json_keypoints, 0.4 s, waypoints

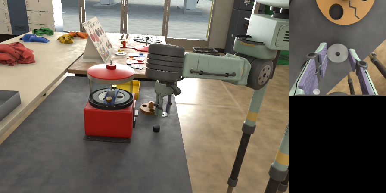R 491 -162 47, 0 0 -100, -79 -61 0, 42. Base. Camera 568 794 554, 1 -91 -42, -100 -4 6
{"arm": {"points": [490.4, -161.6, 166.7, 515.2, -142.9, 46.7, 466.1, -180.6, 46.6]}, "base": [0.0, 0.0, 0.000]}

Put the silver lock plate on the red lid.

{"arm": {"points": [540.3, -143.3, 316.6, 556.1, -122.7, 196.5, 524.3, -165.1, 196.8]}}
